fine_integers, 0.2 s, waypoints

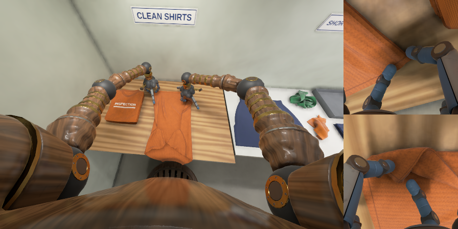R 785 -84 833, 12 -13 -98, -65 74 -18, 36, tips 0 -28 179, 146 0 158, 0 28 179, -146 0 157. L 844 253 825, 1 -5 -100, -23 97 -5, 32, tips 0 26 179, 143 0 160, 0 -25 179, -145 0 158. Base. Head 5 60. Camera 107 6 1699, 49 4 -87, 9 -100 0
78541,-8431,83279,-10737,28689,-2572,3587,0,-2758,17883,14572,1,15764,-11,2789,17891,-14617,2,15721,84402,25346,82525,-3652,31147,-836,3163,0,2597,17877,14313,0,16019,-2,-2526,17899,-14530,1,15799,0,0,0,861,10472

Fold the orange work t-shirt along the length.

78489,-8398,82681,-11578,28254,-2830,3576,0,-2768,17883,14540,2,15804,-11,2802,17888,-14551,2,15721,84388,25485,81759,-3730,31104,-912,3166,0,2607,17878,14621,0,15718,-2,-2552,17929,-14564,1,15768,6,-2,-1,852,10470
